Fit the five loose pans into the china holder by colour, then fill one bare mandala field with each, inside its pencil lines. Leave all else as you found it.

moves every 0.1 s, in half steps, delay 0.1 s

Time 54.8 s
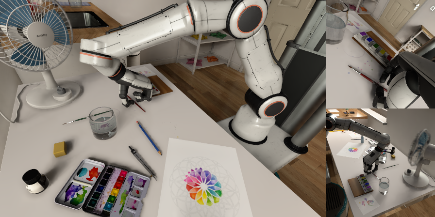C539 R474613393499600500577500564001t524551654i526583655m509562606r486557594l469556584e550520375

Rt500503500i500497501
Rt500503500i500497501
Rt500503500i500497501
Rt500503500i500497501
Rt500503500i500497501
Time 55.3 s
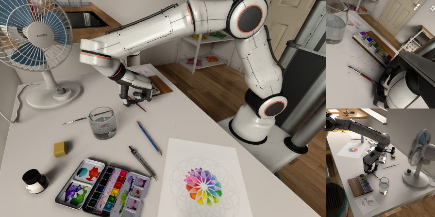C539 R474613392499600500577500564000t524555654i526578655m509562606r486557594l469556584e551520375

Rt500503500i500497501
Rt500500499i500500501m499500499
Rt500502498i500498499m500500497r500500497l501500498
Rm500499495r500500496l501501496
Rt500503499m500500495r500500496
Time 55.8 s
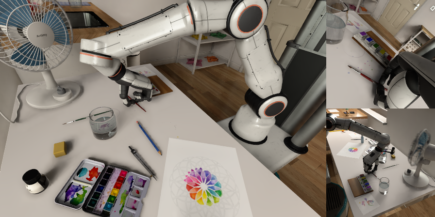C539 R474613392499600500577500564000t524555654i526578655m509562603r486557591l470556582e551520375

Ri500498500m500500495r500500496l500501496
Rm500500496r500501496l500501497
Rm500500496l500501497
R503500500
R503496500t501503499r499501498
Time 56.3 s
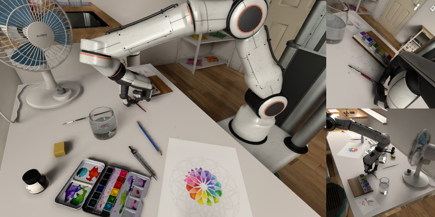C539 R474613392499600500577500564000t524556654i526578656m509562596r486558586l469558578e551520375

R500492500
R500486500t501504499i501497499m500501499r500501498l501500499
R503482500i501496498m500501497r500501498l501500498
R503478500t501505498i501495497m500501496r500501497l500501497
R501472501i501494497m500501496r500501497l500501497
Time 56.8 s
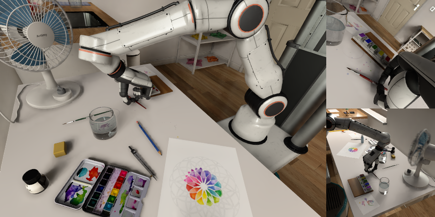C539 R474609392499600500576500564000t525556654i526578656m509563593r486559583l469558575e551519376

R500468500m500501497r500501497
R501466501t500505498m500501498r500502498l500501498
R503468500r499502498
R503472500
R500480500
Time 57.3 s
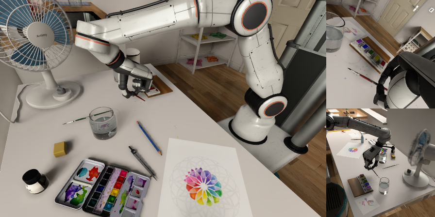C539 R474601392499600500576500564000t525556654i527577656m509564590r486561580l469560572e553518376

R500488500
hold
hold
Rm500500499l501499501
hold
hold
Rl501499501
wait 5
R506490497499498499500
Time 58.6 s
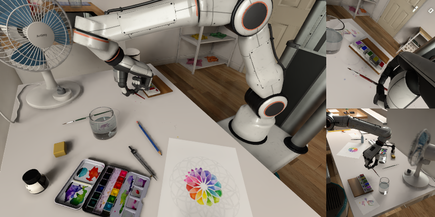C539 R474599392500600500576500564000t525556654i527577656m509564589r485561580l469558573e553518376

R508482494497492497500
R510474490496486496500
R513470490494482494500
R516466490493478493500
R516464490492476492500
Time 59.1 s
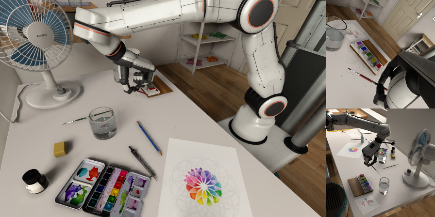C539 R477593390505600496567500575000t525556654i527577656m509564589r485561580l469558573e557515375

R516466493493474490500
R514466494493472487500
R513466496493470487500
R511466497493468487500
R510466499493470487500
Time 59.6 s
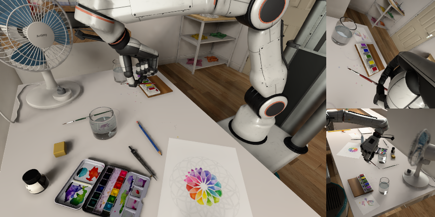C539 R481583388518598491544500590000t525556654i527577656m509564589r485561580l469558573e561513375

R507468499494468486500
R504470499497468486500
R503470500497468486500
R500470500497468486500
R499472499499468484500
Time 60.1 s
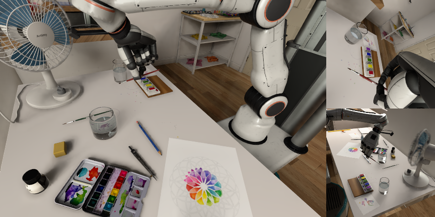C539 R482575388533594495514500599000t525556654i527577656m509564589r485561580l469558573e563512374

R496472496499466484500
R494474494500466486500
R494474494500468486500
R492476494503468486500
R489476492503468486500
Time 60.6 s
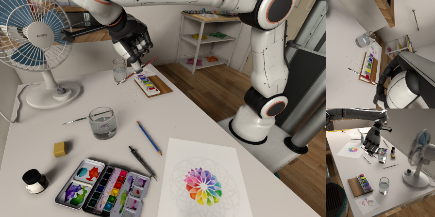C539 R481567387547588508483500598000t525556654i527577656m509564589r485561580l469558573e562513371

R487478487503468486500
R487478487504468487500
R487478484507468487500
R486480483507468487500
R484480479506470489500
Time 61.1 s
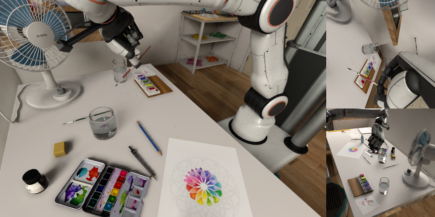C539 R477561384553580528453500588000t525556654i527577656m509564589r485561580l469558573e561514368

R484482476507470490500
R486484475507470490500
R486486472507470490500
R486488472508472492500
R486490469508474494500
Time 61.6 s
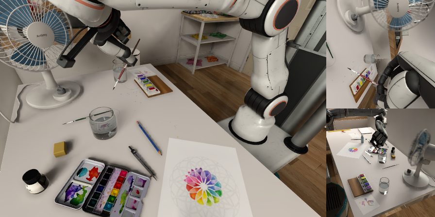C539 R472557378550571549431500572000t525556654i527577656m509564589r485561580l469558573e561515363

R487494467507476493500
R489498469507478493500
R489502472507480496500
R490506473506482497500
R490510479506486497500
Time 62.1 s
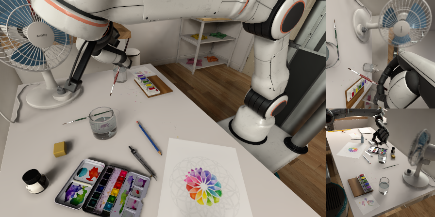C539 R468557370543564563417500556000t525556654i527577656m509564589r485561580l469558573e562515359

R490512482504488499500
R493510487501490499500
R499506496
hold
R501498501
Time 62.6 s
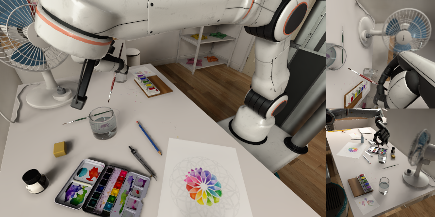C539 R466559367540562568414500550000t525556654i527577656m509564589r485561580l469558573e562515358

hold
R500500500
R497508497
R493516493
R487532487
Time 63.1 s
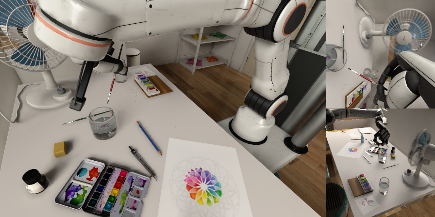C539 R465561366539563567414500551000t525556654i527577656m509564589r485561580l469558573e561516357

R484546482
R483556477
R484556476
R486556477
R487550479
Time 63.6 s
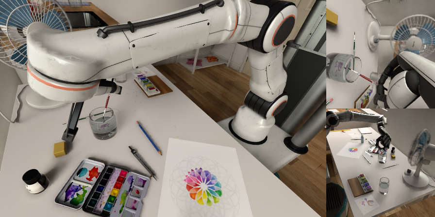C539 R460576360540562567414500551000t525556654i527577656m509564589r485561580l469558573e555522353

R490538484
R497524489
R514510486
R525502483
R506496497
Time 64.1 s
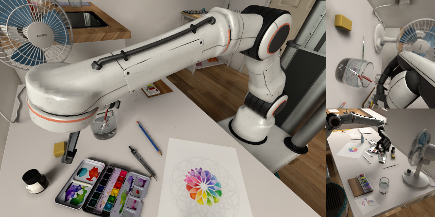C539 R461582355539563567414500550000t525556654i527577656m509564589r485561580l469558573e554523350

R482498516
R480500517
R493500507
hold
hold
R506486506
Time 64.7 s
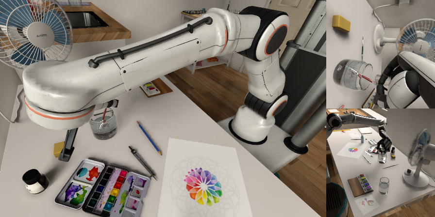C539 R458582357540563567414500551000t525556655i527577656m509564589r485561580l469558573e552525351

R508472511
R513452521
R520438528
R521426533
R521428532
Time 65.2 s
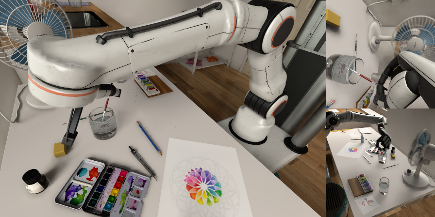C539 R462571362539563567414500550000t525556655i527577656m509564589r485561580l469558573e558519355

R520440528
R517458523503502500500
R516472524504504499500
R517480531503506497500
R521484541503508497500
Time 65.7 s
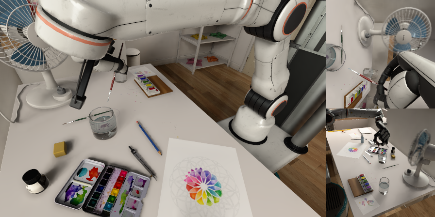C539 R466558369541562567414500552000t525556655i527577656m509564589r485561580l469558573e562515359

R526488548504510499500
R531492557506514497500
R535496566506516494500
R538502572506518494500
R540508576508522494500
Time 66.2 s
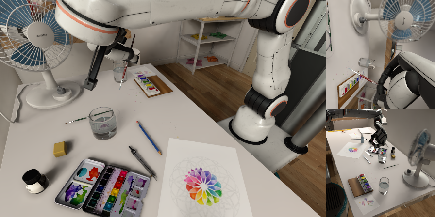C539 R475556385550558564421500562000t525556655i527577656m509564589r485561580l469558573e566511365

R538512578508524494500
R538516578508524492500
R537518576507524490500
R534524573506522492500
R530528569506518494500
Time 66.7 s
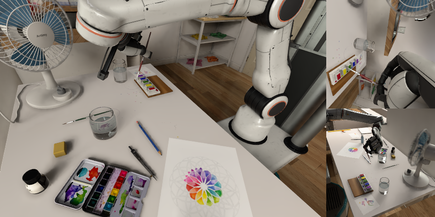C539 R486560405567551554437500578000t525556655i527577656m509564589r485561580l469558573e565511371

R527530564506516494500
R523530554506514494500
R520530545504510496500
R516530535503506497500
R511528525501506499500
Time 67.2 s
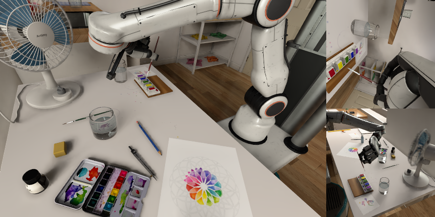C539 R493568420576545547448500585000t525556654i527577656m509564589r485561580l469558573e563512375

R507526516501504499500
R504520507
R504512501
R503502500
hold
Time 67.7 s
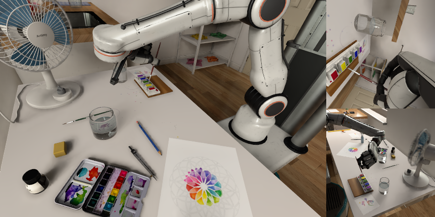C539 R495574422578544545450500587000t525556655i527577656m509564589r485561580l469558573e562512376

hold
R503508503
R506516506
R504516504500502500500
R501508501
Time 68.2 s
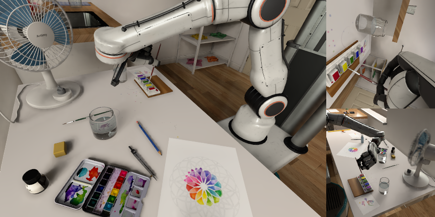C539 R495576423578544545450500587000t525556654i527577656m509564589r485561580l469558573e561513376

R500504503
R501500504
hold
R501498501
hold
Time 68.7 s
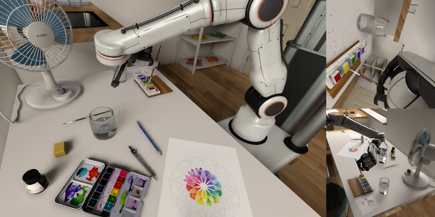C539 R495577424578544544451500587000t524556655i527577656m509564589r485561580l469558573e561513376

hold
R503500497
R504500496
R504498496
R503498497
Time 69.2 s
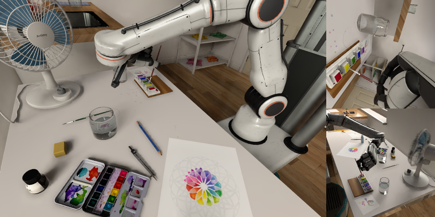C539 R495577423578544545451500587000t524556655i527577656m509564589r485561580l469558573e561513376

R503500497
hold
hold
hold
R500500503
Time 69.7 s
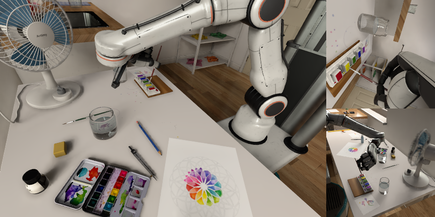C539 R495577423578544545451500587000t524556655i527577656m509564589r485561580l469558573e561513376

R499500504
hold
hold
hold
R501498501
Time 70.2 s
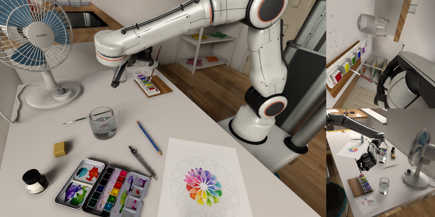C539 R495577423578544544451500587000t524556655i527577656m509564589r485561580l469558573e561513376

R501498504
R500500506
hold
hold
R501498499
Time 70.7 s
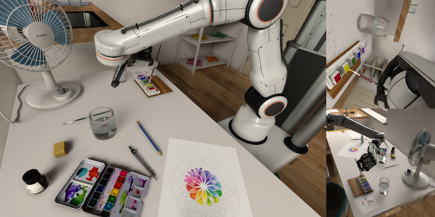C539 R495577424578544544451500587000t524556655i527577656m509564589r485561580l469558573e561513376

R503498497
R504498496
R504500496
R504500496
hold
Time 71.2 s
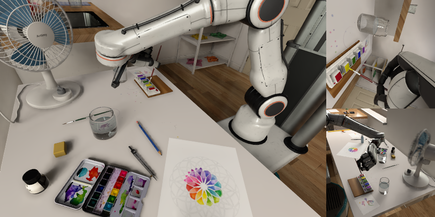C539 R495577423578544545450500587000t524556655i527577656m509564589r485561580l469558573e561513376

hold
hold
hold
R500500503
R499500504
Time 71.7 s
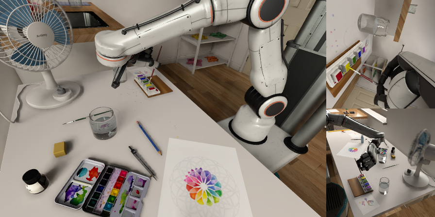C539 R495577423578544545451500587000t524556655i527577656m509564589r485561580l469558573e561513376

R499500504
R500500503
R500500503
R500500503
R501500501
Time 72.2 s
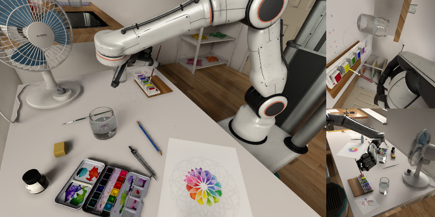C539 R495577424578544544451500587000t524556655i527577656m509564589r485561580l469558573e561513376

hold
R503500497
R504500496
R504500496
R504500496
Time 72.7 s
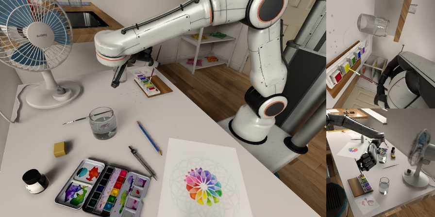C539 R495577423578544544451500587000t524556655i527577656m509564589r485561580l469558573e561513376

hold
hold
hold
hold
R500500503
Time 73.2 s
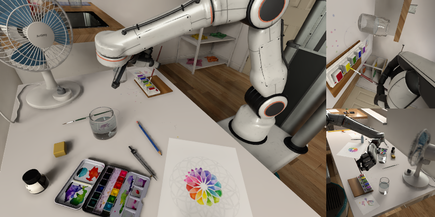C539 R495577423578544545451500587000t524556655i527577656m509564589r485561580l469558573e561513376

R499500504
R499500504
hold
R500498503
R500498503
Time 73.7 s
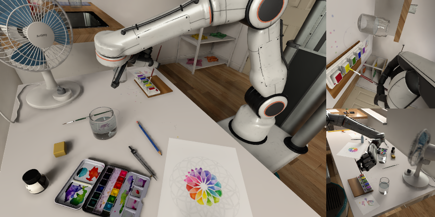C539 R495577423578544544451500587000t524556655i527577656m509564589r485561580l469558573e561513376

hold
R503500500
R504500499
R504498496
R504498496
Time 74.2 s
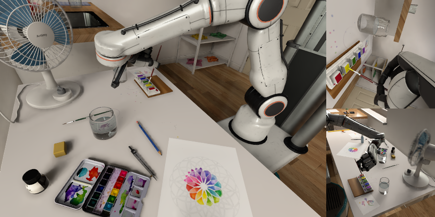C539 R495577423578544544451500587000t524556655i527577656m509564589r485561580l469558573e561513376

R504500496
hold
hold
hold
hold
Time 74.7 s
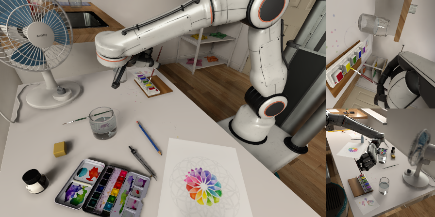C539 R495577423578544545451500587000t524556655i527577656m509564589r485561580l469558573e561513376

R500500503
hold
R500500503
hold
hold
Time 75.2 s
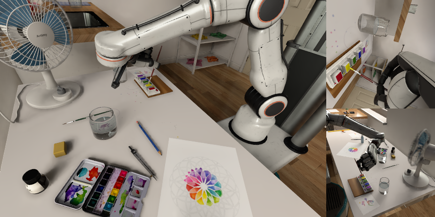C539 R495578423578544544451500587000t524556655i527577656m509564589r485561580l469558573e561513376

hold
R500500503
R499500504
R501500501
R504500496
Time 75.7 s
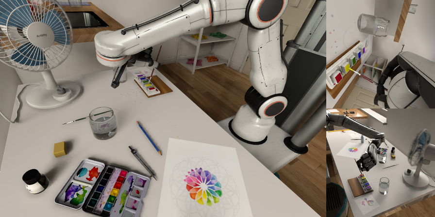C539 R495578424578544544451500587000t524556655i527577656m509564589r485561580l469558573e561513376

R506500494
R504500496
R501500499
R500500503
hold
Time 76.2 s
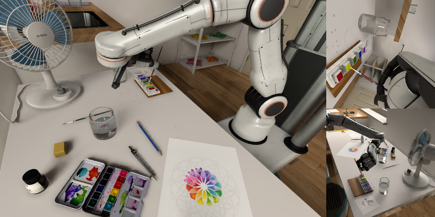C539 R495578423578544545450500587000t524556655i527577656m509564589r485561580l469558573e561513376

R500498503
hold
hold
R503488500
R504478499
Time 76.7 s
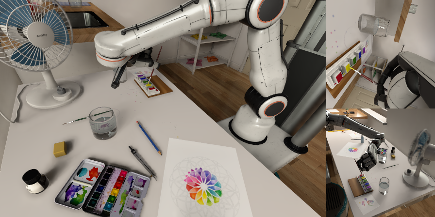C539 R495578423578544544451500587000t524556655i527577656m509564589r485561580l469558573e561513376

R506472494499500501500
R508474486497498503500
R513478476497498503500
R518480467497500506500
R523484455496500507500
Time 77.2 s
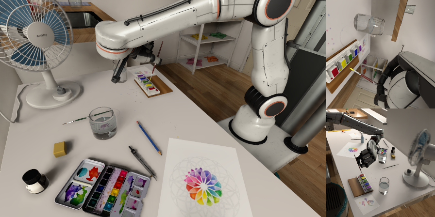C539 R497571419576547545450500586000t524556655i527577656m509564589r485561580l469558573e566510375

R530486445493498510500
R537490435493496513500
R540492429490498516500
R544498422489498517500
R548502421486498520500
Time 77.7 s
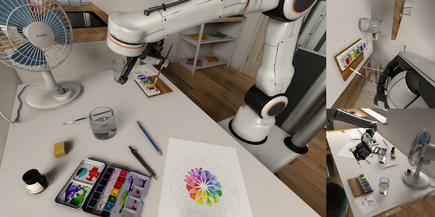C539 R505569402568559543447499585000t524556655i527577656m509564589r485561580l469558573e580505373

R552506416484496521500
R552510414483496523500
R551516412482496524500
R552520411479496524500
R551524412479496524500
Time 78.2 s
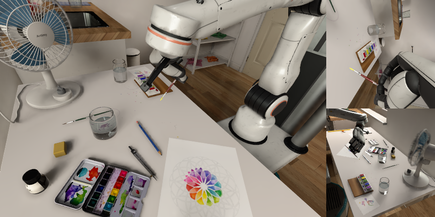C539 R518574378551577537442499582000t524556655i527577656m509564589r485561580l469558573e598502377

R551528409479496524500
R548532409480496523500
R547534408480496523500
R544536411480498520500
R539538412480498517500
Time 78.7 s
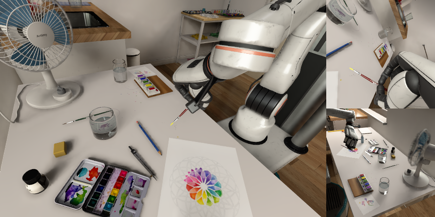C539 R530583352530592526438498579000t524556655i527577656m509564589r485561580l469558573e607502383

R531538426484498513500
R525536438487498510500
R518532453490498507500
R511530466493500504500
R506526480
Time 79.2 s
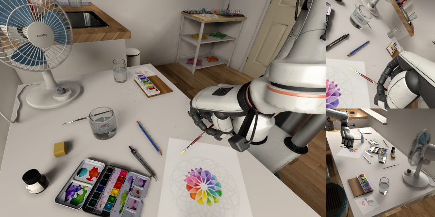C539 R537593335519597517436498577000t524556655i527577656m509564589r485561580l469558573e605502382

R503520492496500501500
R501510499
hold
hold
hold
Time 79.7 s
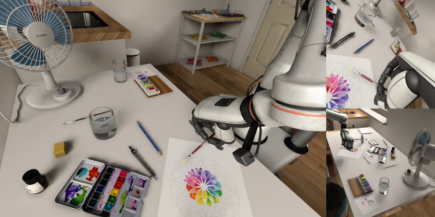C539 R537597332518597515437499577000t524556655i527577656m509564589r485561580l469558573e605502381

hold
R499500501
hold
R499500501
hold
